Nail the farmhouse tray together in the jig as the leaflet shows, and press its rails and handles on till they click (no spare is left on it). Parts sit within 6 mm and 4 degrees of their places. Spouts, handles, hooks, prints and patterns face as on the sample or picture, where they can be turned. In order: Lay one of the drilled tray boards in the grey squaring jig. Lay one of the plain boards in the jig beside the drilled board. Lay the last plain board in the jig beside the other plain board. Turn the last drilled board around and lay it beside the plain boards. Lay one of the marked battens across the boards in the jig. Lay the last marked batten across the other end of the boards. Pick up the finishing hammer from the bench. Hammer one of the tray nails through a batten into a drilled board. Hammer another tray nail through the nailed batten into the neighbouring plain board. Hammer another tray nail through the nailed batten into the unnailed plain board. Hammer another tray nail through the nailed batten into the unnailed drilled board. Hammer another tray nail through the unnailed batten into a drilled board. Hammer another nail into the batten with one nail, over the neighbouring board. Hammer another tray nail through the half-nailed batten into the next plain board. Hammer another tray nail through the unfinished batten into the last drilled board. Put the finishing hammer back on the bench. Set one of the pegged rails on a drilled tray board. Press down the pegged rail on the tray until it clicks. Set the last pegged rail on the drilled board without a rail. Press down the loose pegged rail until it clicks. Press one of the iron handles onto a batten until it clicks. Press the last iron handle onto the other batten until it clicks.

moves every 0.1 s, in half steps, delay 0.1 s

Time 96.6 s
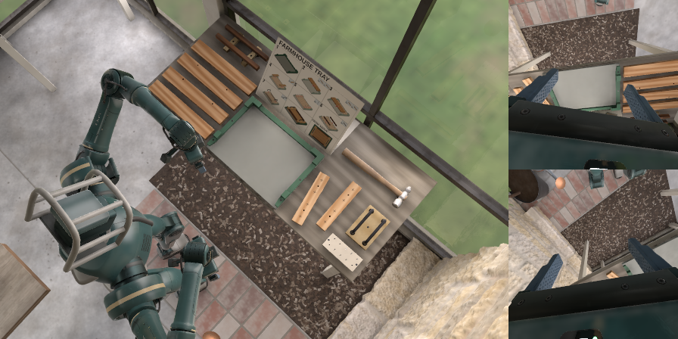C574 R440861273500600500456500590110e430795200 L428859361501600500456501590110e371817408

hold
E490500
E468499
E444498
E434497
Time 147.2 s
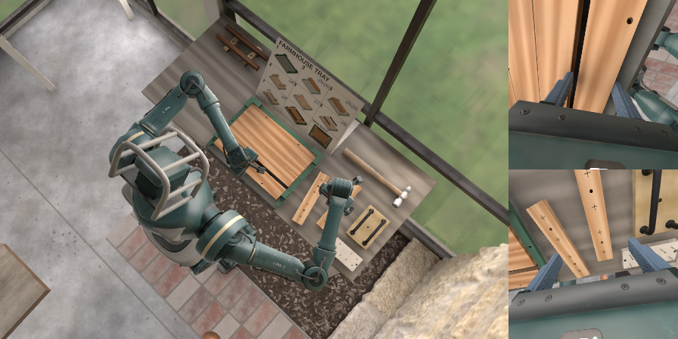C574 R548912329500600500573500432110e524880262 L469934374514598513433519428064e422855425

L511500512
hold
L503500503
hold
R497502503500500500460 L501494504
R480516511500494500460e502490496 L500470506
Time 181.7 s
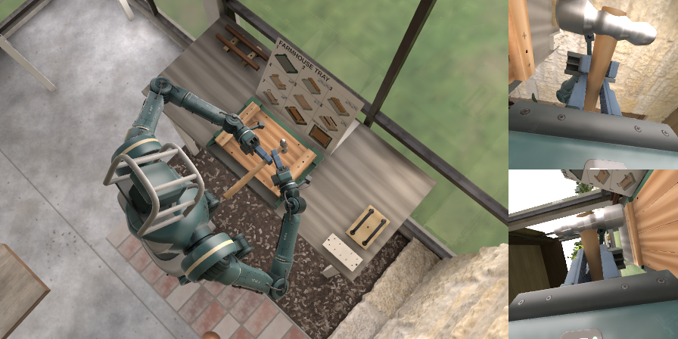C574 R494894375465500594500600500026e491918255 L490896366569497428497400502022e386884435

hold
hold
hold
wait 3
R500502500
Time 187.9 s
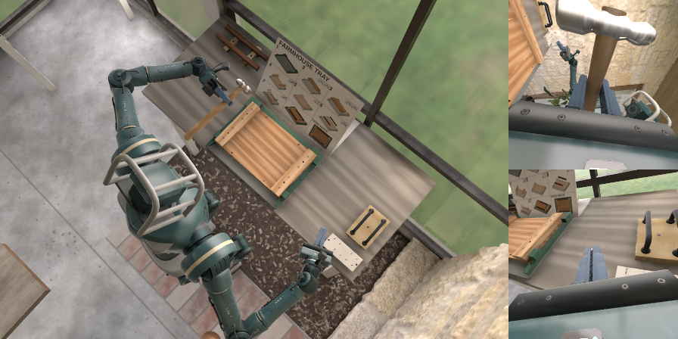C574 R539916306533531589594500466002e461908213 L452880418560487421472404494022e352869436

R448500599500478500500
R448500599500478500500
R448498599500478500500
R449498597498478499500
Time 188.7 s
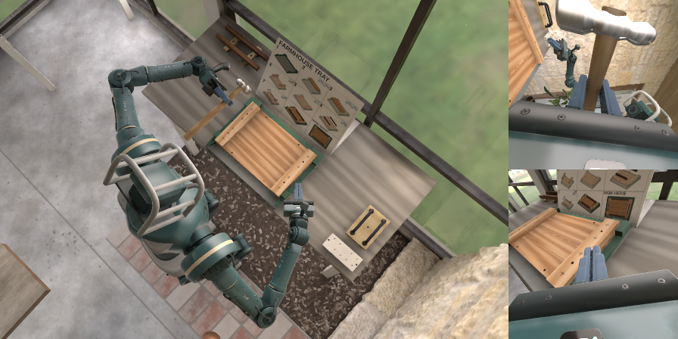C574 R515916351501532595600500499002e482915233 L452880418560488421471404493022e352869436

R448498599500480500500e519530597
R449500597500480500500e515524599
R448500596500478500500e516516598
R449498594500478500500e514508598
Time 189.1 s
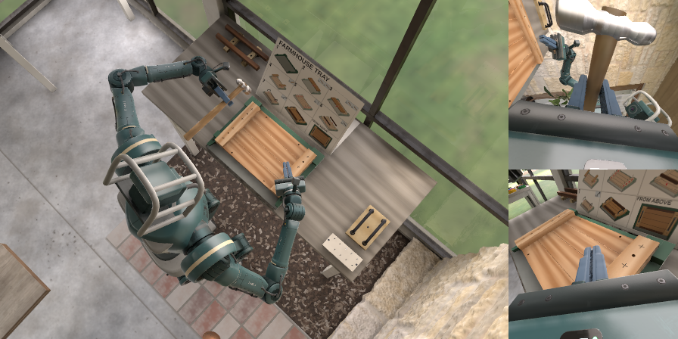C574 R504916372486532594599500515002e486921254 L452880418560488421471404493022e352869436

R449498594500478500500
R449498594497480500500
R449498594497480500500
R447498593500478500500
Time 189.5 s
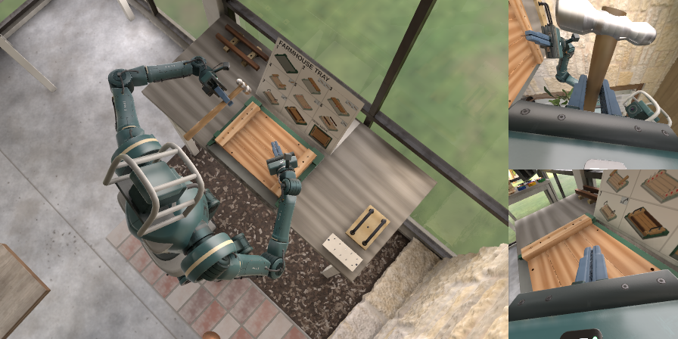C574 R493916394470533590595501531002e489921275 L452880418560488421471404493022e352869436

R450500590500480500500
R457500577500484500500
R468498559500488500500
R483498532500492500500
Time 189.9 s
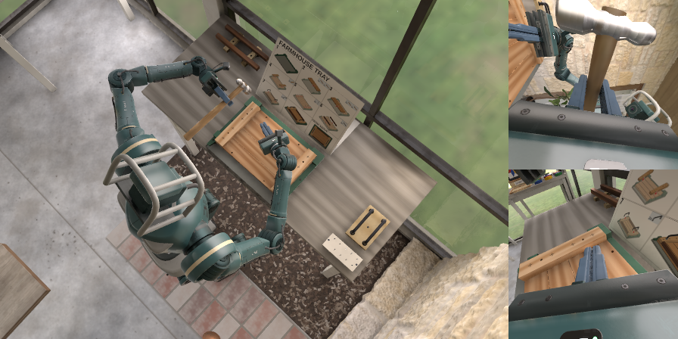C574 R482916413457533584589501545002e488917296 L452880419560487421471404494022e352869436

hold
hold
hold
hold
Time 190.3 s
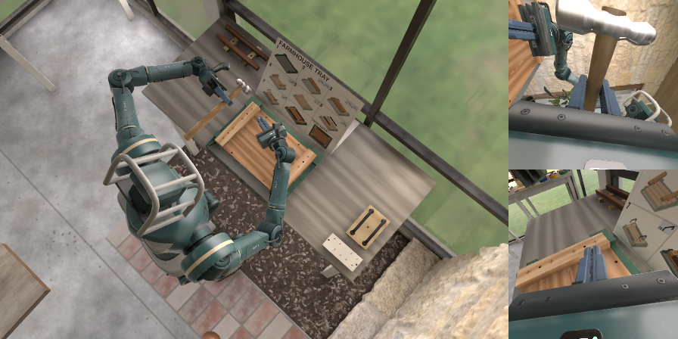C574 R480916417454533582588501548002e488915301 L452880418560487421471404494022e352869436

hold
hold
R486504525
R471508551502500501500e473494545 L500500500500500497500
R461508568504502501500 L499502502
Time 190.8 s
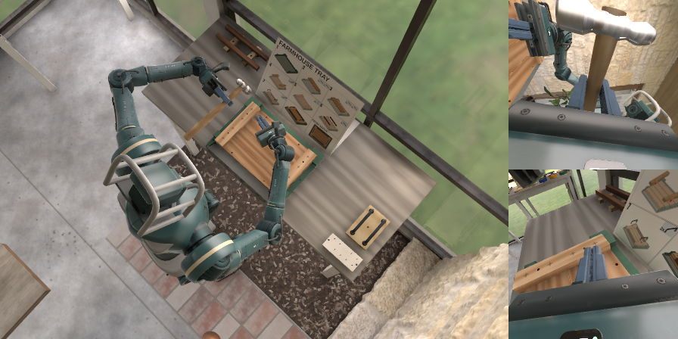C574 R479916419454533583588501548002e487915302 L452880418560488421472404493022e352869436

R461512568
R473516549
R486522525502500501500
R495528506
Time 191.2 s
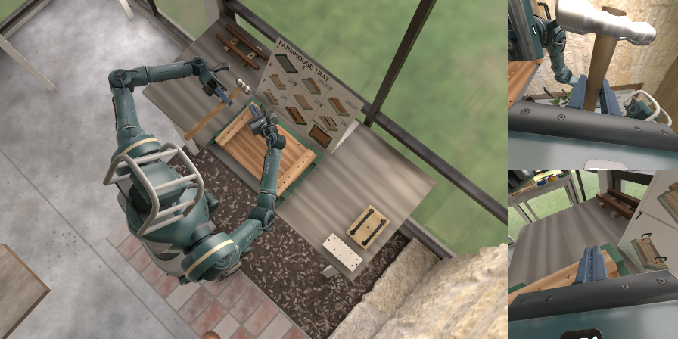C574 R471919433455531583588501547002e480912314 L452881419560487421471405494022e353869436

R500528500
R500524497
R500528497
R502530497
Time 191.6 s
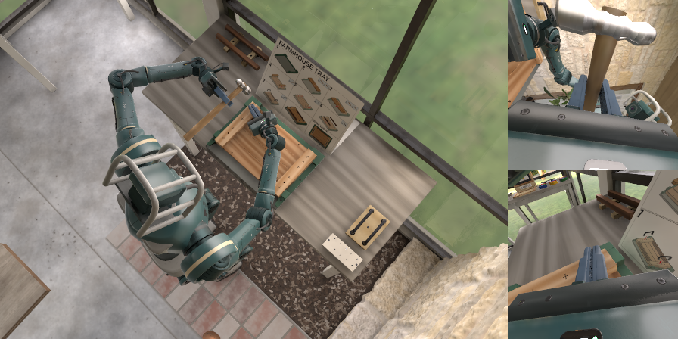C574 R471921434454528585588500547002e478912315 L452881418560487421471405494022e353869436

R501532496
R501532496
R501536496
R502538497
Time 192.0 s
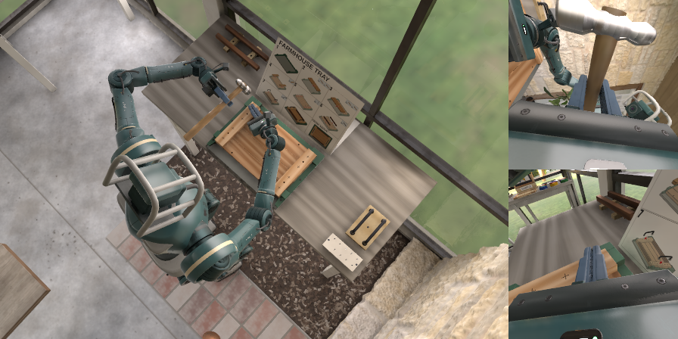C574 R471922434454527585588500547002e478913315 L452881418560487421471405494022e353869436

R502540497
R501542496
R501546496
R501548496
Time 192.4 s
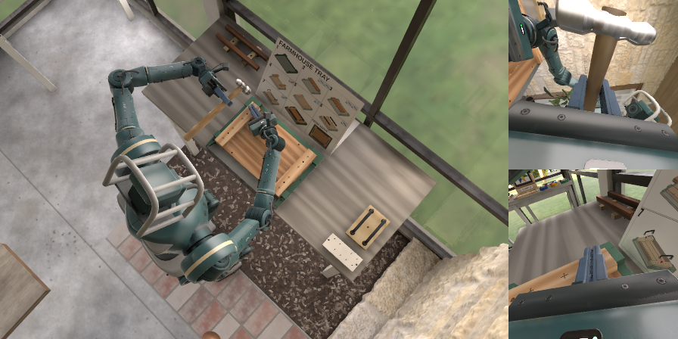C574 R471922434454526585588500547002e478913315 L452881418560487421471405494022e353869436

R502546494
R502544494
hold
hold
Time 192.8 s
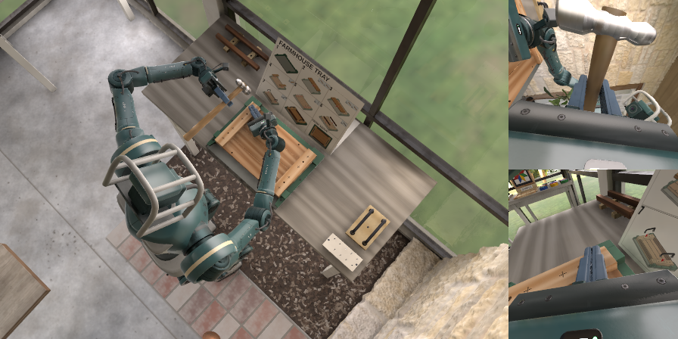C574 R471924434454526585588500547001e477913315 L452881418560487421471405494022e353869436

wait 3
L504500505
hold
L504500505
hold
hold
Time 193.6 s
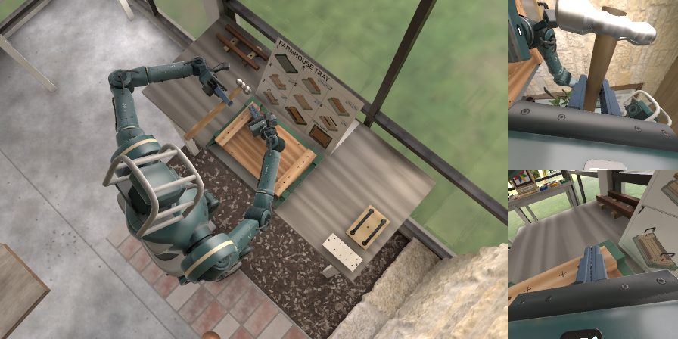C574 R471924434454526585588500547001e477913315 L452881418560487421471405494022e353869436

R500522497494500498500
R501508498498500499512
R500504500500500500500 L502500501
R500502500
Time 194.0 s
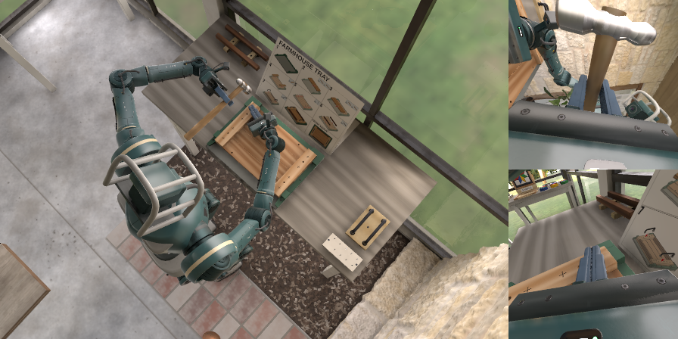C574 R471924434454525585588500547002e477914314 L452881419560487421471405494022e353869436

hold
hold
hold
R511478478 L498508499502500501500
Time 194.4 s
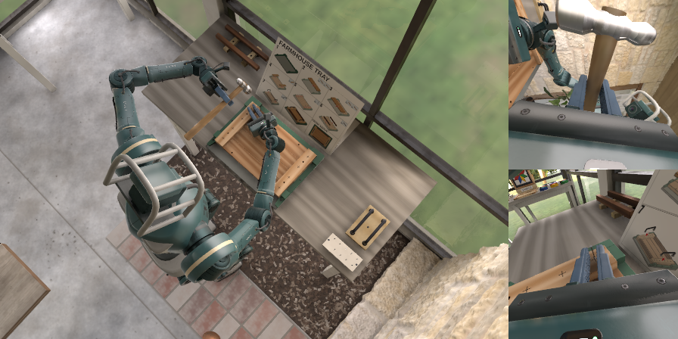C574 R471924434454525585588500547013e477914314 L452881419560487421471405494022e353869436

R525458454500502500500e525516456 L503536500499498512500
R537464431500508500500e528526433 L523650502490498550500
R546482417497514500500e527532415 L534726505486498575500
R552496409497516500500e521532406 L506556499498500516500
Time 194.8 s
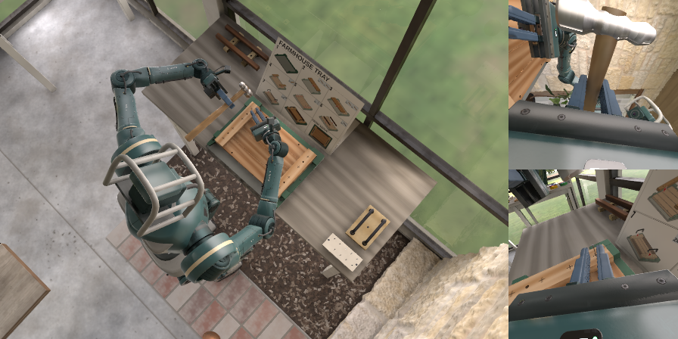C574 R476917425457526587589499545013e481917306 L454895419562495422488401496022e356872436

R551500406499518502500 L476356495510500450500
R548500403500518500500 L491468498503500492500e486484499
R550504405500518500500 L520656500491500551500e552530504
R556510409497518500500 L509546502494500511500
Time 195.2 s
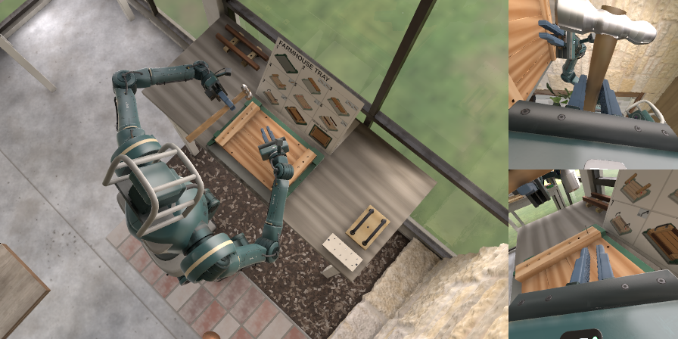C574 R486917404469527591595500532013e485923284 L454898419563498422491400496022e356872436

R553506407497520500500 L478356496511500448500
R546500402500520500500 L490466497504500491500
R548502403500518500500 L519652502491500551500e556536505
R556510409496518502500 L508548503493500512500e516510502
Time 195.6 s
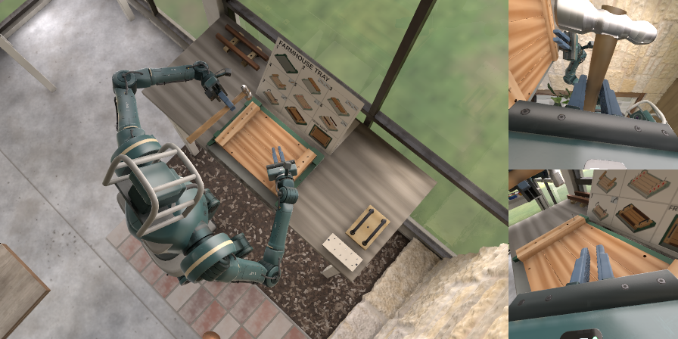C574 R497917383483528594598500518013e485924263 L454898419563498422491401495022e356872436

R554504408499518502500 L480354497511500448500e452464497
R548500401500520500500 L491464496504500491500e486490499
R549502402498520499500e477476415 L520652500491500551500e555538504
R556508409497518500500e474470418 L508546503494500511500e514514501
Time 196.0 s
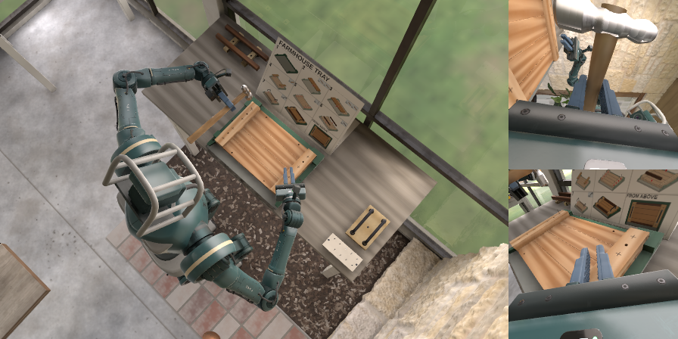C574 R507918365494529596600501506013e482920242 L454894419562494422485401495023e357872436

R554504405499518502500e473464422 L477354498511500448500e448464496
R548500401500520500500 L490466497504500491500e486488499
R549504402498520499500 L520652500491500548500e558542503
R557510408497518500500 L509546502494500511500e514514501
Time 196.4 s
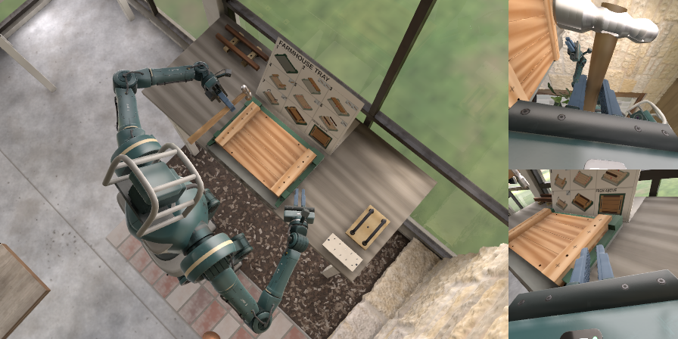C574 R518919344508530595600501491013e476912225 L453895419562494422485401495023e357872436

R554504405499518502500 L477352498511500448500e450462497
R549500399500520500500e451486465 L490462497504500491500
R550504400498520499500e448496476 L520652500491500551500
R556510407497520500500 L509546502494500511500
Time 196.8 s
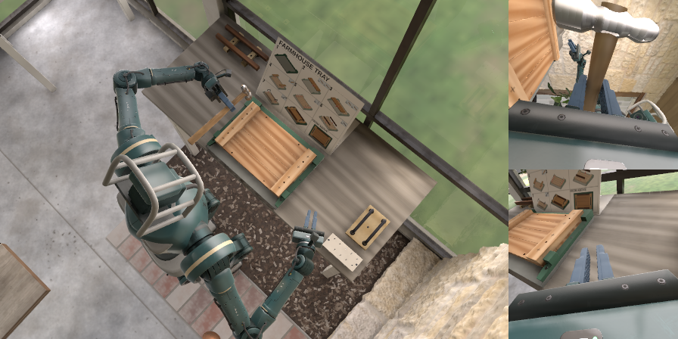C574 R531919319523531592597501476013e467906214 L454900419563498422491401496023e357872436

R552508404499520502500 L478352499513500447500
R549508399500518500500 L490462497504500491500
R548514406498516499500 L520652500491500551500e558538503
R543528430497512500500 L509546502494500511500e516510502
